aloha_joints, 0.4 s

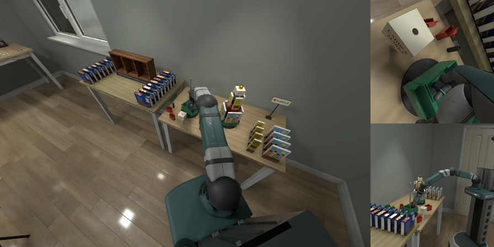R joints 14 69 55 33 -59, 750 -188 108, -8 -51 -85, 76 52 -38, 49, tips 15 15 124, 21 79 126, 4 78 125. Torso joints 646. Base. Head -19 50. Camera 13 148 873, 60 -21 -77, -32 -95 0
[0.236, 1.199, 0.952, 0.570, -1.034, 0.51, 0.015, 0.015, 0.124, 0.021, 0.079, 0.126, 0.004, 0.078, 0.125, 0.646, 0.000, 0.000, 0.000, -0.327, 0.878]

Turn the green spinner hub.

[0.249, 1.208, 0.934, 0.576, -1.188, 0.50, 0.015, 0.015, 0.124, 0.022, 0.078, 0.125, 0.004, 0.078, 0.125, 0.646, 0.000, 0.000, 0.000, -0.328, 0.878]
